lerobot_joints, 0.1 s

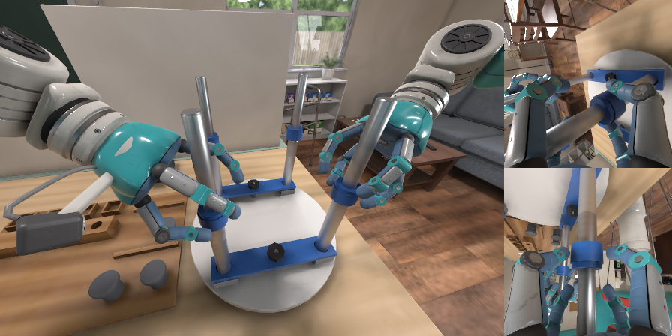R joints 49 66 -64 112 -58 60 55, 324 -172 1011, -33 68 -66, -84 10 53, 64, tips 0 -39 123, 39 0 123, 0 38 123, -38 0 123. L joints 95 43 -118 120 2 2 120, 312 8 1010, -12 -75 -65, -63 56 -53, 64, tips 0 39 123, 39 0 123, 0 -39 123, -39 0 124. Torso joints 561. Base. Head -8 36. Camera 163 -12 1171, 80 -11 -59, -14 -99 0
{"right_j1.pos": 48.6, "right_j2.pos": 66.5, "right_j3.pos": -64.1, "right_j4.pos": 112.1, "right_j5.pos": -57.9, "right_j6.pos": 60.4, "right_j7.pos": 55.4, "right_grip.pos": 51, "right_thumb_x.pos": 0.0, "right_thumb_y.pos": -39.2, "right_thumb_z.pos": 123.2, "right_index_x.pos": 39.0, "right_index_y.pos": 0.0, "right_index_z.pos": 123.2, "right_middle_x.pos": 0.0, "right_middle_y.pos": 38.4, "right_middle_z.pos": 123.1, "right_ring_x.pos": -37.9, "right_ring_y.pos": 0.0, "right_ring_z.pos": 122.8, "left_j1.pos": 94.8, "left_j2.pos": 43.5, "left_j3.pos": -117.6, "left_j4.pos": 120.4, "left_j5.pos": 2.0, "left_j6.pos": 2.1, "left_j7.pos": 119.8, "left_grip.pos": 51, "left_thumb_x.pos": 0.0, "left_thumb_y.pos": 38.9, "left_thumb_z.pos": 123.2, "left_index_x.pos": 38.6, "left_index_y.pos": 0.0, "left_index_z.pos": 123.0, "left_middle_x.pos": 0.0, "left_middle_y.pos": -38.6, "left_middle_z.pos": 123.1, "left_ring_x.pos": -39.4, "left_ring_y.pos": 0.0, "left_ring_z.pos": 123.7, "t1.pos": 561.4, "forward.pos": 0.0, "left.pos": 0.0, "turn_left.pos": 0.0, "pan.pos": -7.9, "tilt.pos": 36.0}

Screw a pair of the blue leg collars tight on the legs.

{"right_j1.pos": 52.1, "right_j2.pos": 61.1, "right_j3.pos": -65.1, "right_j4.pos": 105.7, "right_j5.pos": -56.5, "right_j6.pos": 71.7, "right_j7.pos": 46.8, "right_grip.pos": 51, "right_thumb_x.pos": 0.0, "right_thumb_y.pos": -39.4, "right_thumb_z.pos": 123.2, "right_index_x.pos": 39.3, "right_index_y.pos": 0.0, "right_index_z.pos": 123.1, "right_middle_x.pos": 0.0, "right_middle_y.pos": 38.3, "right_middle_z.pos": 123.2, "right_ring_x.pos": -38.8, "right_ring_y.pos": 0.0, "right_ring_z.pos": 122.8, "left_j1.pos": 90.2, "left_j2.pos": 45.3, "left_j3.pos": -113.8, "left_j4.pos": 127.4, "left_j5.pos": 5.1, "left_j6.pos": -15.7, "left_j7.pos": 122.1, "left_grip.pos": 51, "left_thumb_x.pos": 0.0, "left_thumb_y.pos": 38.7, "left_thumb_z.pos": 123.2, "left_index_x.pos": 38.8, "left_index_y.pos": 0.0, "left_index_z.pos": 122.9, "left_middle_x.pos": 0.0, "left_middle_y.pos": -38.6, "left_middle_z.pos": 123.1, "left_ring_x.pos": -39.3, "left_ring_y.pos": 0.0, "left_ring_z.pos": 123.6, "t1.pos": 561.3, "forward.pos": 0.0, "left.pos": 0.0, "turn_left.pos": 0.0, "pan.pos": -7.9, "tilt.pos": 36.0}
